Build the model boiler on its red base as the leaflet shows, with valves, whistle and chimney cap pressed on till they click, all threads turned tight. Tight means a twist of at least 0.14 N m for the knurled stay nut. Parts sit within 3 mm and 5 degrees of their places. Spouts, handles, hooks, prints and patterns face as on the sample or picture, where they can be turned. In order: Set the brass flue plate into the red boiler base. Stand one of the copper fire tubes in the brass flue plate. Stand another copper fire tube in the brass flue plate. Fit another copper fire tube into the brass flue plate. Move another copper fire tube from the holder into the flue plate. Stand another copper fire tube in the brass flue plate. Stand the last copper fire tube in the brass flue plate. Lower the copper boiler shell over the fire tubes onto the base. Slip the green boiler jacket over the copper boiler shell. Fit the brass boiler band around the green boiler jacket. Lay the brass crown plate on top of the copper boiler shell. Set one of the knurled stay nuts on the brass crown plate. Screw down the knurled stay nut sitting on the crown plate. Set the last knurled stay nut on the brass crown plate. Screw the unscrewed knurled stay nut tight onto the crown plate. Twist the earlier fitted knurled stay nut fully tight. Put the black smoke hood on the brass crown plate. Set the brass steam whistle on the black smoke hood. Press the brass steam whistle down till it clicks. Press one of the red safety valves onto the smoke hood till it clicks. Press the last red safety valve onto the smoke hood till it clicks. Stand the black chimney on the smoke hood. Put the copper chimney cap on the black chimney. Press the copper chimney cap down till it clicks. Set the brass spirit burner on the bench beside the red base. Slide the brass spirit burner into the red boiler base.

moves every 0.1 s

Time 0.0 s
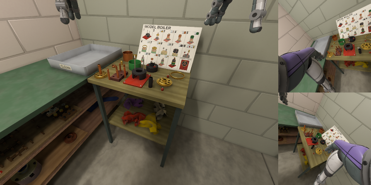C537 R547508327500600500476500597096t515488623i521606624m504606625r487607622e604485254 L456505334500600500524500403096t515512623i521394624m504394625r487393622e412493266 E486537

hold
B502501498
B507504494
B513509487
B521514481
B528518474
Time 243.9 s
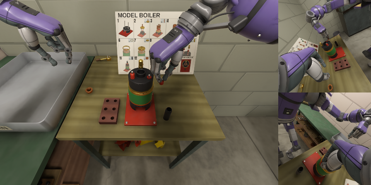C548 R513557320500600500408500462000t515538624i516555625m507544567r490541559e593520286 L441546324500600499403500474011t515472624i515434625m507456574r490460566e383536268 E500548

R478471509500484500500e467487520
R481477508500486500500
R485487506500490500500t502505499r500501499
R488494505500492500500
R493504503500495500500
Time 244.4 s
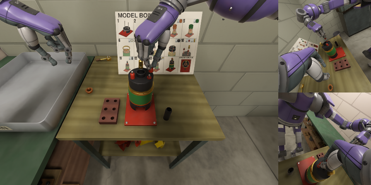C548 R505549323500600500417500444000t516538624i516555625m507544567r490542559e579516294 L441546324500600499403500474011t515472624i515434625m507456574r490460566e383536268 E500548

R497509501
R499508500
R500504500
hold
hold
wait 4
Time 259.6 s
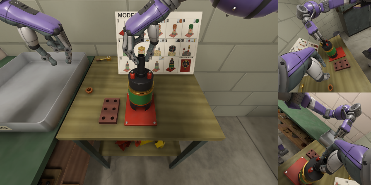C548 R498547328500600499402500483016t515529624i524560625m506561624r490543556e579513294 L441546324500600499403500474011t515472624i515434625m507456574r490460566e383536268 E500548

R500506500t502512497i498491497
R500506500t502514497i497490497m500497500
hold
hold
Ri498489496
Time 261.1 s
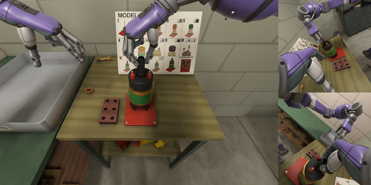C548 R498548327500600499402500483016t514529624i523560625m506561625r490543556e580514294 L441546324500600499403500474096t515512623i523396625m507394625r490460566e383536268 E500548

Rt501508498i499494498m500498500 L499506503t500496501i500505500m500506500
R500501501500501500500t500501500i500499500m500499500 L499514507t500490501i500510500m500512500
Rt500499500i500501500m500501500 L498524511t500487501i500510500m500513500
Rt500499500i500501500m500502500 L497531515t500487500i501506498m500513500
R500501500t500498500i500502500m500503500 L497538518t500488500i501508499m500512500
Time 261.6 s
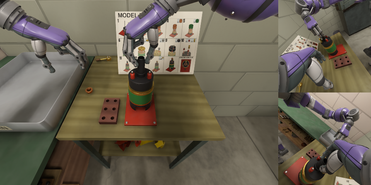C548 R498549328500600499401500483020t514527625i524562626m506562625r490543556e580514294 L440556329500600499403500474071t515496624i524409625m506411625r490460566e384540268 E500548

Rt500498500i500502500m500503500 L497542520t500488500i500511500m500512500
Rt501495500i500508500m500506500r500499503 L496543520t500488500i500513500m500510500
Rt501497499r500499505 L496544521t501487499i499506500m500505499r500500499e506513504
R500500500t501499500i500504500m500504501r500499505 L496542520t500501500i500501500m500501500r500500501
R500499500r500499505 L497542519t500500501i500502500m500502500r500500501
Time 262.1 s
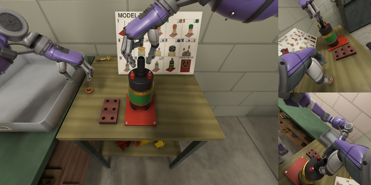C548 R498549328500600499401500483031t515523624i524570626m506569625r490542561e580514294 L438578339501600499403500474047t515484624i523421625m506422625r490460566e387547270 E500548

R500492500m500501500r500499505 L497537517t501484497i499511499m500509499r500500499
R501483500r500499504 L497532515t500498500i500502500m500501501r500499500
R505477499500502500500 L497526512r500500501
R512477499500504500500e508487492 L498522510r500500501
R526485498500507500500e520490486 L499516507m500499500
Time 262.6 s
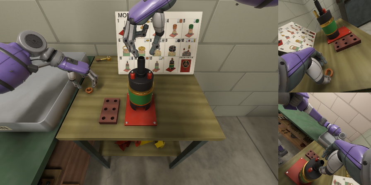C548 R501540327500600500401500487031t515524625i524570626m506570625r490540566e581511292 L437593346501600499403500474043t515482625i524424625m506423626r490460566e391553273 E500548

R539497497500509500500 L500511503
R549504496500511500500
R553507496500512500500 L501502500
R555507496500512499500e539507466
R555508496500512499500
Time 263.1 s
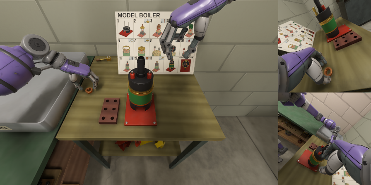C548 R527542325500600500400500507031t515524625i524570626m506570625r490540566e600513279 L436595346500600499403500474044t515482625i524423625m506424626r490460566e392554274 E500548

R551507496500512499500
R547507496500511500500
R540505497500509500500
R533504498500507499500
R523503499500505499500
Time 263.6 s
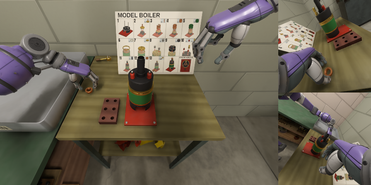C548 R548545324500600500403500524031t515524625i524570626m506570625r490540566e611518264 L436595346500600499403500474044t515482625i524423625m506424626r490460566e392554274 E500548

R515502499500504500500
R508501499
hold
hold
hold
L500506500501500500500
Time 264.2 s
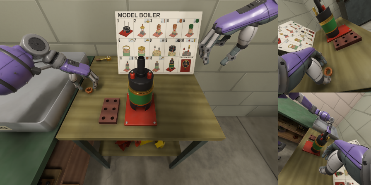C548 R551545323500600500403500526031t515524625i524570626m506570625r490540566e613519262 L436595346500600500403500474044t515482625i524423625m506424626r490460566e392554274 E500548

L499511500
L499513500
L500511501
hold
Lt500496500i500503500m500503500
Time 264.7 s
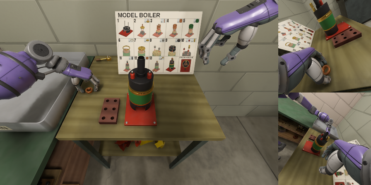C548 R551545323500600500403500526031t515524625i524570626m506570625r490540566e613519262 L436600346500600500403500474043t515482625i524424625m506424626r490460566e392556273 E500548

Lt500494500i500505500m500505500
L500500500500501501500m500505500
Lt500495500i500505500m500505500
L500500500500501500500t500496500i500505500m500505500
Lt500495500i500505500m500506500
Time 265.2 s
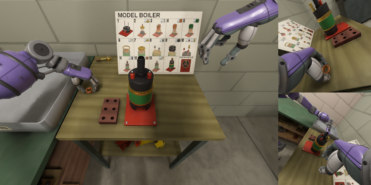C548 R551545323500600500403500526031t515524625i524570626m506570625r490540566e613519262 L436600346500600500403500475029t515475625i524431625m506431626r490460566e392556273 E500548

Lt500500499i500499500m500506500
Lt500494498i500502499m500503498r500500499
Lt501486497i499505499m500504498r500500497
Lt502481495i499509498m500505497
Lt501484496m499506498r500500497
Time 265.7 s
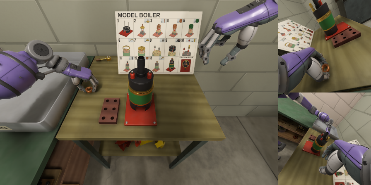C548 R551545323500600500403500526031t515524625i524570626m506570625r490540566e613519262 L436600346500600500403500475021t516469623i524432625m507434625r490460564e393556273 E500548

Li499509498m499508498r500500497
Lr500500497
L500498500r500500497
L500490500r500499497
L501480500e497489501
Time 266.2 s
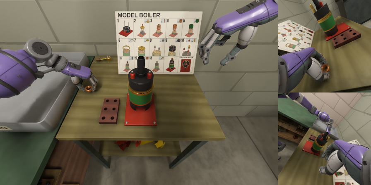C548 R551545323500600500403500526031t515524625i524570626m506570625r490540566e613519262 L436597346500600500403500475020t515470624i524433625m506436625r490459559e392556273 E500548

L506466498r500499498
L512456496
L523453493r500499498
L532455490
L540458488
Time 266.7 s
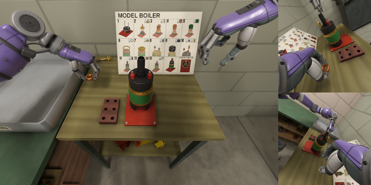C548 R551545323500600500403500526031t515524625i524570626m506570625r490540566e613519262 L447576343500600501403500475020t515470624i524433625m506436625r490458556e392549276 E500548

L543461487
L542464487500499500500
L544463487e513484517
L544463487
L543463487
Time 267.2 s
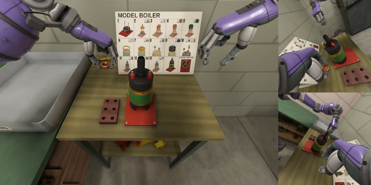C548 R551545323500600500403500526031t515524625i524570626m506570625r490540566e613519262 L469557336499600501403500474020t515470624i524433625m506436625r490458556e398542284 E500548

L544463487
L543463487
L541465487
L538468488
L533474490
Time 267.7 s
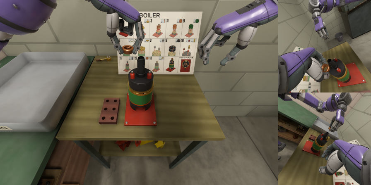C548 R551545323500600500403500526031t515524625i524570626m506570625r490540566e613519262 L490539330499600501403499474020t515470624i524433625m506436625r490458556e412532295 E500548

L528481492
L521495494
L514508496
L508515498e500506500
L503514499
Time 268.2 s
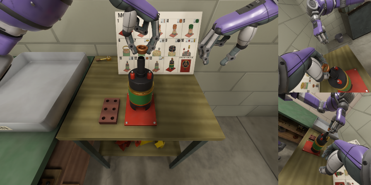C548 R551545323500600500403500526031t515524625i524570626m506570625r490540566e613519262 L498540328499600501403500475020t515470624i524433625m506436625r490458556e418530298 E500548

L500509500
hold
Lt500487496r500499500
hold
hold
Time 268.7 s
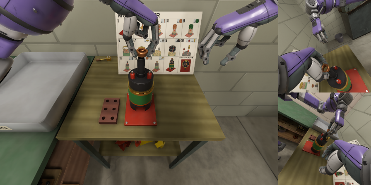C548 R551545323500600500403500526031t515524625i524570626m506570625r490540566e613519262 L498542328500600501403500475020t514470623i524433625m506436625r490457556e417532297 E500548

hold
hold
L499500499501500498500
L497500499502500495500
L497501499502500494500
L498503500
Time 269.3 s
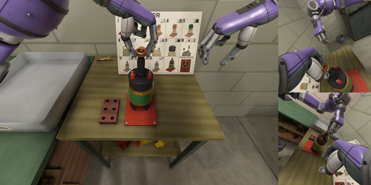C548 R551545323500600500403500526031t515524625i524570626m506570625r490540566e613519262 L497542327505600503403505475020t514470623i524433625m506436625r490457556e415534296 E500548

L500505500
L501506500
L500506500
L500506500
L500505500
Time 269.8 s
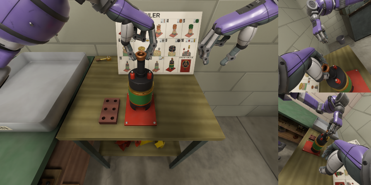C548 R551545323500600500403500526031t515524625i524570626m506570625r490540566e613519262 L497544327506600503404506475020t514470623i524433625m506436625r490457556e414536295 E500548

L500506500t501488497i498509498m501507497
L500504500
hold
L500500500
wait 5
Lt501491498i500505499m500504499
Lt500498500i500501500m500501500
Lt500501500i500499500m500499500
Lt500501500i499499500m500499500
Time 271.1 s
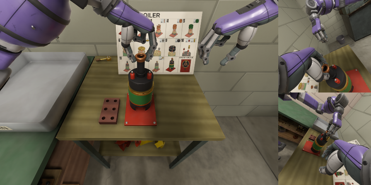C548 R551545323500600500403500526031t515524625i524570626m506570625r490540566e613519262 L497546327506600503403506475024t514472624i523432625m507434625r490457556e413537295 E500548

Lt500502500i499498500m500498500
Lt500502500i500498500m500498500
Lt500506500i500494500m500493500r500501502
Lt501506500i501496500r500502506
Lr500503507
Lr500502506
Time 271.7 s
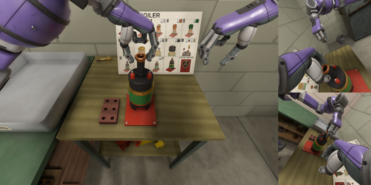C548 R551545323500600500403500526031t515524625i524570626m506570625r490540566e613519262 L497546327506600503403506475037t515479624i524427626m507427625r490460562e413537295 E500548

L500498500r500501504
L501491500499500502500
L502485500498500504500
L502484500498500504500r500500501
L501488500498499503500
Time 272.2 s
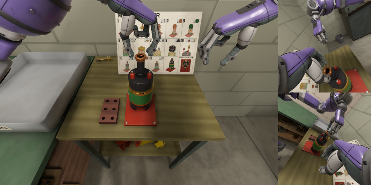C548 R551545323500600500403500526031t515524625i524570626m506570625r490540566e613519262 L498540327501600500403501475037t515479624i524427626m507427625r490460566e416532297 E500548

L500493500
L500497500500500501500
hold
hold
Lt500497500i500504500m500504500
Lt500491500i500510500m500510500
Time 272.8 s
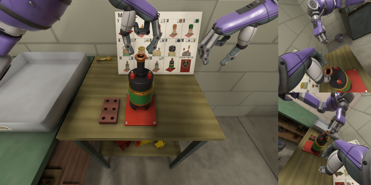C548 R551545323500600500403500526031t515524625i524570626m506570625r490540566e613519262 L498539327500600500403500474036t515479624i524428626m507428625r490460566e418531297 E500548

Lt500489500i500513500m500512500
Lt500489500i500509500m500511500
Lt500494501i500506500m500506500
Lt500498500m500504500
hold
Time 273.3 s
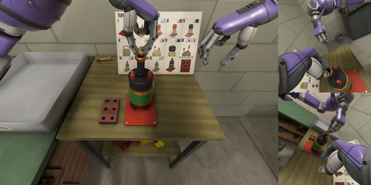C548 R551545323500600500403500526031t515524625i524570626m506570625r490540566e613519262 L498539327500600500403500474009t515466625i524442626m507442626r490460566e418531297 E500548

Lt500498500m500501500
hold
Lt500498500
hold
hold
L499502500
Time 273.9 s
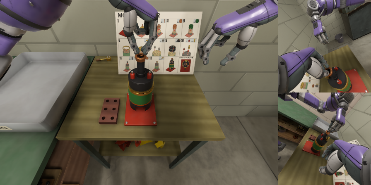C548 R551545323500600500403500526031t515524625i524570626m506570625r490540566e613519262 L498539327500600500403500474006t515464624i524442626m507443626r490460566e418531297 E500548

L499505500
L499505501
L500504500
L500503500
L500505500
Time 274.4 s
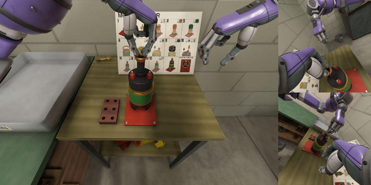C548 R551545323500600500403500526031t515524625i524570626m506570625r490540566e613519262 L498541327500600500403500474006t515464624i524442626m507443626r490460566e417532297 E500548

L499507500m499500500
L499509500
L498510500
L498512500m500499500
Lt501499500i500500499
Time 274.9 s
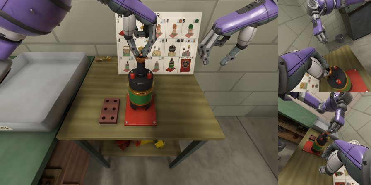C548 R551545323500600500403500526031t515524625i524570626m506570625r490540566e613519262 L498541328502600501403502474007t514464624i524442626m506443625r490460566e416532297 E500548

hold
Lt501498500
hold
hold
L499513501i500502500m501500500
L499515501
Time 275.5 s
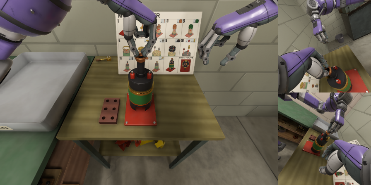C548 R551545323500600500403500526031t515524625i524570626m506570625r490540566e613519262 L497541328501600501403502474007t514464625i524442625m506443625r490460566e416533297 E500548

L498517501i499502501
L498517501t502497499
L498518501
hold
Lm499500500
Lt503495498i500501500
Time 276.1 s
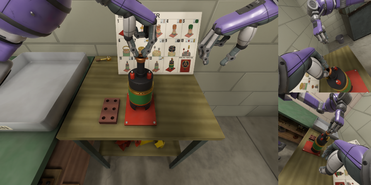C548 R551545324500600500403500526031t515524625i524570626m506570625r490540566e613519262 L498541328503600501403503474008t514466625i523443625m506443625r490460566e416533297 E500548

hold
Lt503494498
R500500500 L497517501
R502501493 L497510501t502495499
R505501485 L496504501t502492498i500504499m500503499r500500499
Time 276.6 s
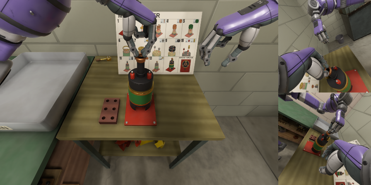C548 R551545321500600500403500526031t515524625i524570626m506570625r490540566e614519261 L497541327502600501403502474006t515464624i524442626m506443625r490460566e416533297 E500548

R507501479 L491501499t501493498r500500497
R507500475 L482499496t500496499i499504499m500502500
R505499478 L469501492t499505501i499497500m500494501r500500499
R504499485 L460502490t499518502i500483501m500483501r500500502
R502500493 L454504488t499525502i501477501m500478501
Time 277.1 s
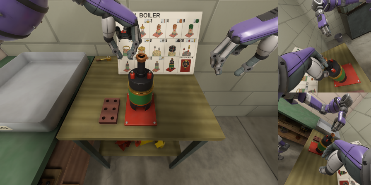C548 R554545311500600501403500526031t515524625i524570626m506570625r490540566e618521252 L484541324500600500403500474021t515470624i523435626m506433625r490460565e408534293 E500548

R501501498 L450504487t500520501i500482500m500483500r500500502e461504472
L448504486t500511500
L448505486
R500500500 L448505486i500499500
L451505486
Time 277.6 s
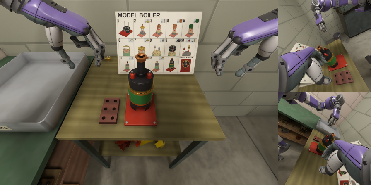C548 R554545311500600500403500526031t515524625i524570626m506570625r490540566e618521251 L458544317501600501403501474049t515485625i523421626m506421625r490460566e389537276 E500548

L454504487
L459504489
L465503491
L472503493
L479502495e490495481
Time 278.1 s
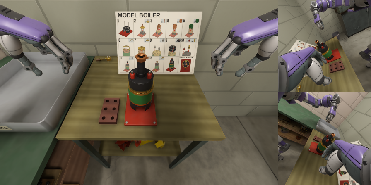C548 R554545311500600500403500526031t515524625i524570626m506570625r490540566e618521251 L440545312500600500403500474050t515486625i523421626m506421625r490460566e379537260 E500548

L486502496
L493500498
hold
hold
hold
B504500500
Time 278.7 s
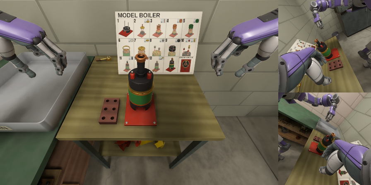C548 R554545311500600500403500526031t515524625i524570626m506570625r490540566e618521251 L437545311500600500403500474050t515486625i523421626m506421625r490460566e377536257 E500548

B517500500
B533500500
B547500500
B553500500
B548500500
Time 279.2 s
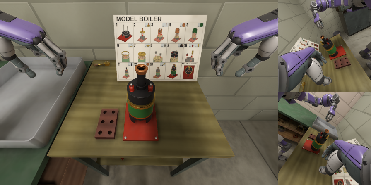C548 R554545311500600500403500526031t515524625i524570626m506570625r490540566e618521250 L437546311500600500403500474050t515486625i523421626m506421625r490460566e377535256 E500548

B536500500
B518500500
hold
hold
hold
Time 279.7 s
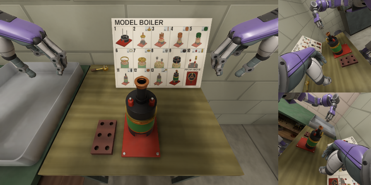C548 R554545311500600500403500526031t515524625i524570626m506570625r490540566e618522251 L437545311500600500403500474050t515486625i523421626m506421625r490460566e377536257 E500548

hold
hold
hold
hold
L501505508501498500500t500497500i500503500m500503500
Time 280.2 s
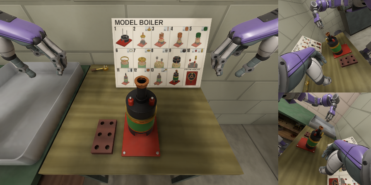C548 R554545311500600500403500526031t515524625i524570626m506570625r490540566e618521251 L437545311500600500403500474050t515486625i523421626m506421625r490460566e377536257 E500548

L502510518501496500500t500495500m500502500
L504517530502493500500t500498500
L505522538503491499500t500496500i500503500m500502500
L506527544504489499500t500500499i500501500m500501500
L507529548505488500500t500501500
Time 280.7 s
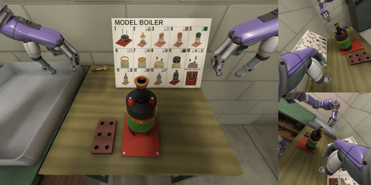C548 R554545311500600500403500526031t515524625i524570626m506570625r490540566e618521251 L439554326501600504407502462041t515481624i523425626m506424625r490460566e380540263 E500548

L507530550505488500500t500501500
L507529551505488500500
L507529549505488501500e516510519
L507529549506488501500
L507528549506488501500
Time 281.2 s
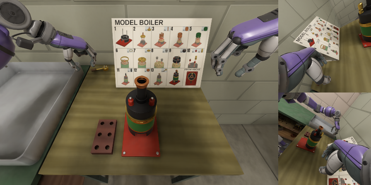C548 R554545311500600500403500526031t515524625i524570626m506570625r490540566e618521251 L442569352499599511417505444043t515482624i523425626m506424625r490460566e389546274 E500548

L507529549505488501500
L507529550505488501500
L507529549505488501500
L507527547505489502500
L507524543505490502500
